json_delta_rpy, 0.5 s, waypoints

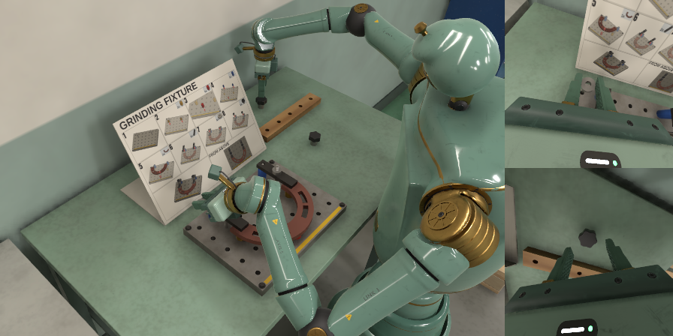R 545 -482 80, -1 -1 -100, 8 -100 1, 58. L 587 106 138, 73 -32 -60, -41 -91 -1, 25. Base. Camera 351 804 960, 12 -71 -70, -98 -20 3

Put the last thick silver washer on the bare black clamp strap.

{"right": {"position": {"x": 0.1, "y": 0.0, "z": 0.1}}, "left": {"position": {"x": -57.0, "y": -20.4, "z": -6.1}, "rotation": {"roll": 0.0, "pitch": 0.7, "yaw": -5.3}, "grip": 0.00}, "base": {"forward": 0.1, "left": -0.3, "turn_left": 0.0}}
